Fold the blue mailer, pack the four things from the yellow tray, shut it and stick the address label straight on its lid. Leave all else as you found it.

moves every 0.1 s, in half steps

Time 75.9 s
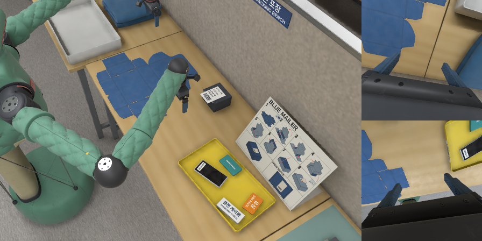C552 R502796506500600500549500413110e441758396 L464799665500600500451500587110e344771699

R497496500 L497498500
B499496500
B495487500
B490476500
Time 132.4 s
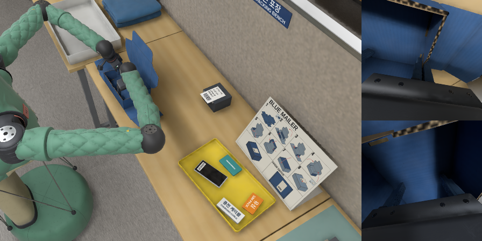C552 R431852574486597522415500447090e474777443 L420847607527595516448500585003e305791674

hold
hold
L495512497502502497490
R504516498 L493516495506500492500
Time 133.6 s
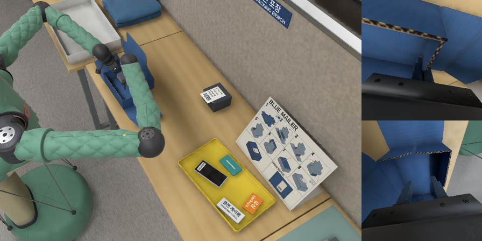C552 R436829564487597520421502438046e473765430 L419849607534592521448500585002e303793674

R527486448497462493464
R528492446499462494500e497502459
R531496446499464494500
R530498447497464493500
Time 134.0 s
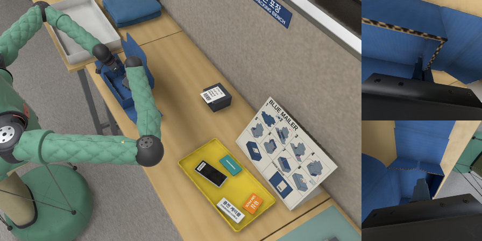C552 R443827551486598515445505417000e472764419 L419849607534592521448500585002e302792674

R531502449497464493500
R533502450497464493500
R533502453500464493500
R535504454500464493500e494504464
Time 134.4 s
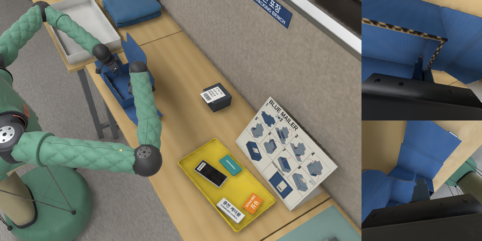C552 R450827541488599511469506405000e471766410 L419849607534592521448500585002e302792674

R538506453497464493500
R538508456497464493500
R538510456497464493500
R540510457499462492500
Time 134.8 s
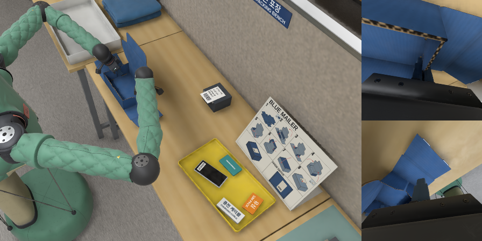C552 R457829532490599507493506400000e469767402 L419849607534592521448500585002e302792674

R540508457499464492500
R541510455497464493500
R539510459499464494500e492504473
R539512459500462493500
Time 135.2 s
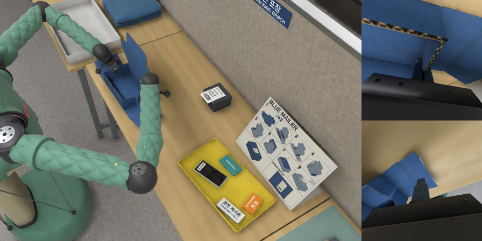C552 R467832522494600504524505403000e467768394 L419849607534592521448500585002e302792674

R532520464499464492500
R530536472497464493500
R519554487499468494500
R511564498499478494500
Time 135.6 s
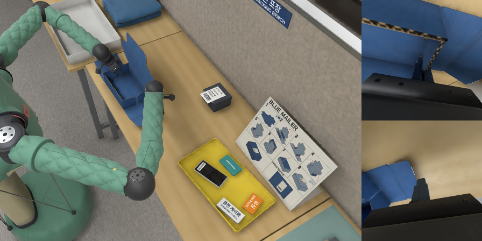C552 R474840516498600502549503413000e466771390 L419849607534592521448500585002e302792674

R505556503500488497500
R498540506e507518515
R491518513509500504500e503516502
R483506520519500511512e499516492
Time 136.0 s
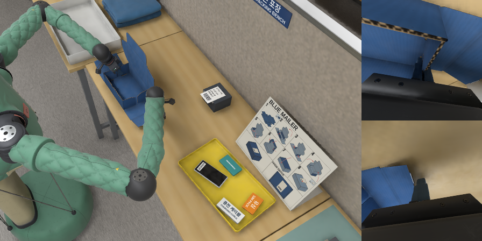C552 R474849518498600504554505416000e466775391 L419849607534592521447500585002e302792674

R483490520526500511500e492520477
R485470521530502509536
R479456529534504507500
R471448541537504506540
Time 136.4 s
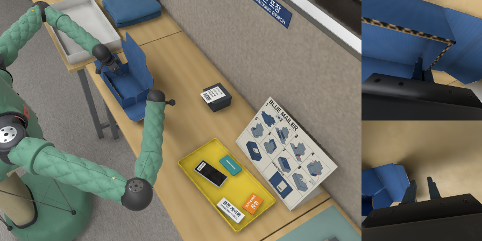C552 R472845521492597522551523417029e463778383 L418849607533592522446499584002e302792674

R471448545535504505524 L501516496501506498500
R472446544535506505500
R467456547535508503500
R462468554534510500500e500514497
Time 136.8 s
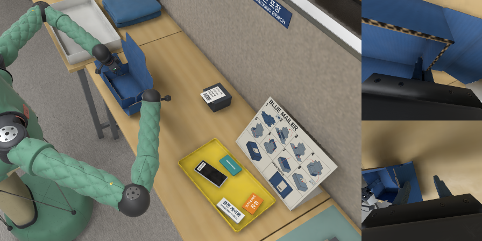C552 R465834532490586550547548426059e461781379 L418849607534592522447499585002e302792674

R459480562533512499500e505516513
R456488567531514495500e510520524
R453496570526514491500
R454502565522514489500
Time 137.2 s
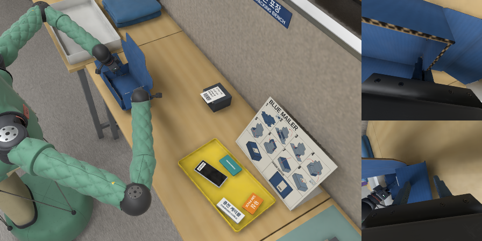C552 R456831545499574567542562433060e463784383 L418849607534592522447500585002e302792674

R459504559515512489500
R464506551509508491500
R472506539503504495500
R482506526
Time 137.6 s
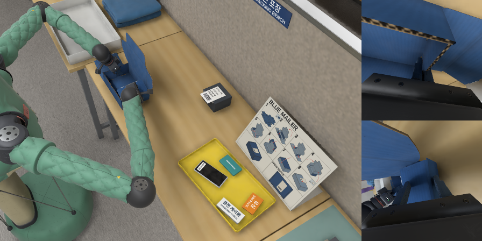C552 R450832555507568573541565436060e466789392 L418849607534591522447500585002e303792674

R488504514
hold
hold
hold
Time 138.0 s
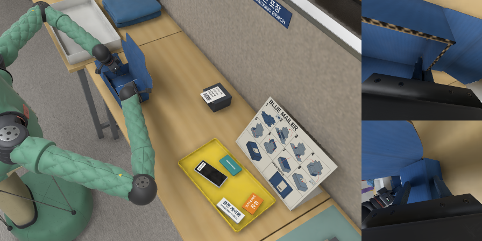C552 R448833558508568573541565436060e467790394 L418849607534591522447500585002e303792674

R493508500486502492495
R486514500473504483490
R487516501466504479500e522466569 L498516499
R493518500466502479485e520460573
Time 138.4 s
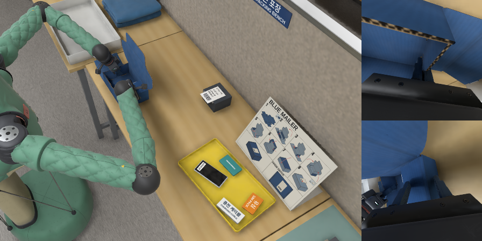C552 R446835558516577562545550426060e469786403 L418849607534591522447500585002e303792674

R497516498466500479500e517462573
R498520496463500479480
R501520496463500479500
R501518496463500479476
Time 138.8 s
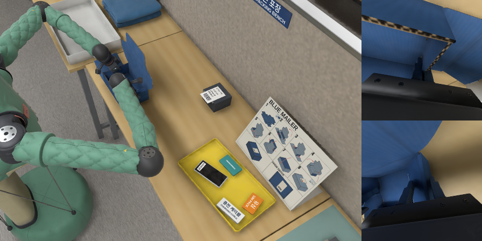C552 R446839557531587538551519416032e473778417 L418849607534591522447500585002e303792674

R501518496467500481500
R500522497471500482490
R504522491476500486490
R506524487482500490500
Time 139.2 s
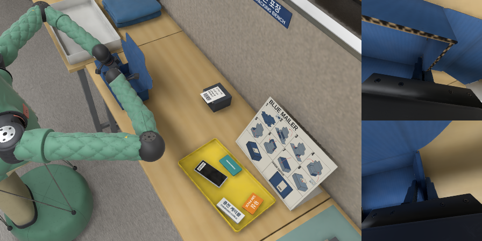C552 R447842556542588521552496415022e474772430 L418849607534591522447500585002e303792674

R510530482484500491500
R512536479483502493490
R512540479486502495490
R512546479
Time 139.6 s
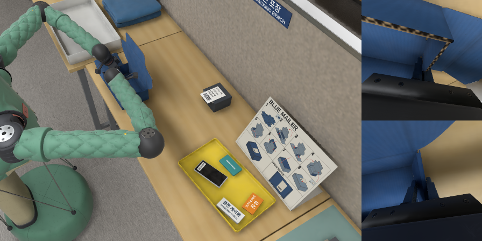C552 R447842556544588518552491415024e474771433 L418849607534591521448500585002e303792674

R512548479
R511552481
R511556481
R511562481
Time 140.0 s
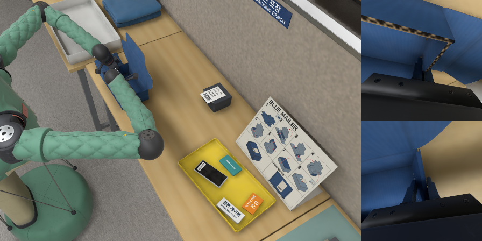C552 R447843556544587520553493415026e474772432 L418849607534591522447500585002e303792674

R512564479
R512562479
R501498498500500500500 L501498498500500500500
R498490503
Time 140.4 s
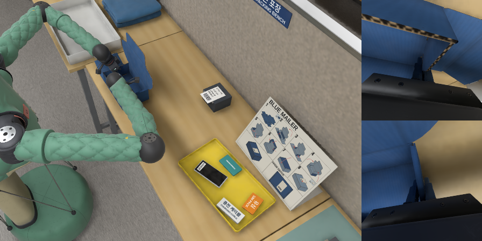C552 R448848554543588520552494415015e474775430 L419849606534591521447500585002e303792674

hold
hold
hold
hold
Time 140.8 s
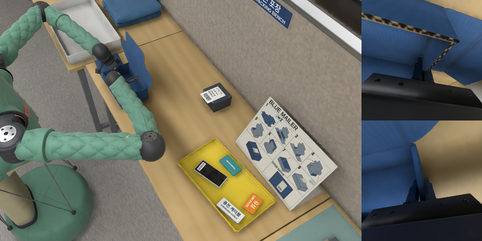C552 R447846555544588520552493415015e474774431 L419848607535592520447502585002e302792675

R503504495491502496500
R506512492483504496500
R505516493
R502520497
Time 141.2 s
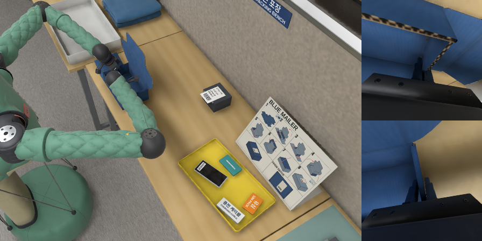C552 R448848555545588515551488415017e474773434 L418849607534592522447500585002e303792674

R502522497494502498496
R502528497
R502532497494500498505
R502534497
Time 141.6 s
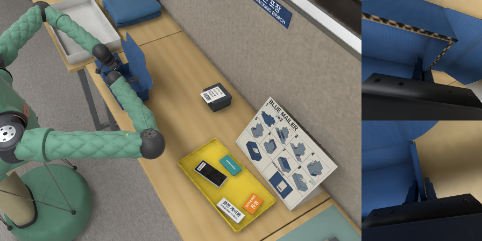C552 R448849554544589514552488415018e474774434 L418849607534592522447500585002e303792674

R502534497
R504532498496502495500
hold
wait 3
R503518495
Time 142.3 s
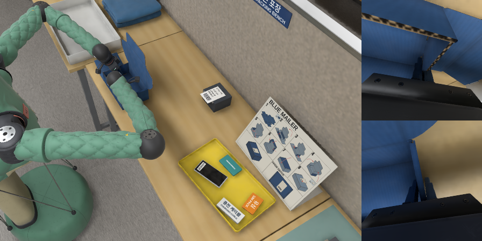C552 R448850554543589513552488415017e474774434 L418849607534592522447500585002e303792674

R503506495497500493492
R502498494
R502494494
R502494494
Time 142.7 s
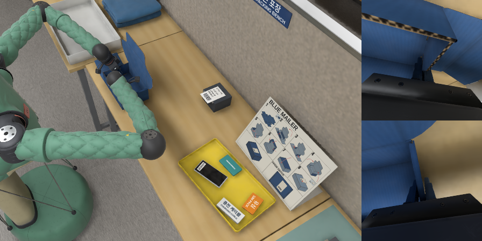C552 R448849554543589514552488415015e474774434 L419849607534592521447500585002e302792674

R503500495
R503506495
R503514495
R503518495496500492505
